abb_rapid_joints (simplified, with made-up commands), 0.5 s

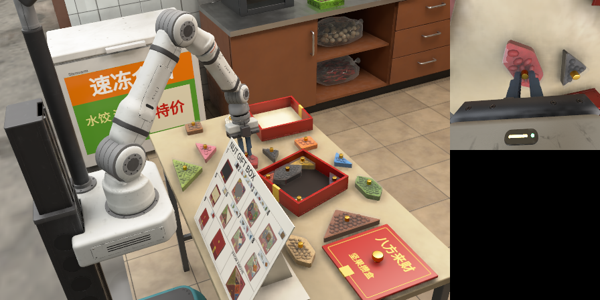R joints -27 37 113 -18 37 -48, 498 172 42, 0 -21 -98, 100 0 0, 14. Torso joints 494. Base. Camera 42 -1162 983, 23 81 -55, 94 -33 -9
MoveAbsJ [-26.5,36.9,113.0,-18.0,36.8,-48.4], v10, fine, tool0;
g_MoveTo 14.4;
Set_torso [494.2];
Set_base [0.0,0.0,0.0];

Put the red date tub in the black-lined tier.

MoveAbsJ [-26.0,33.1,113.0,-16.5,40.6,-49.8], v40, fine, tool0;
g_MoveTo 0.0;
Set_base [0.1,0.0,0.0];
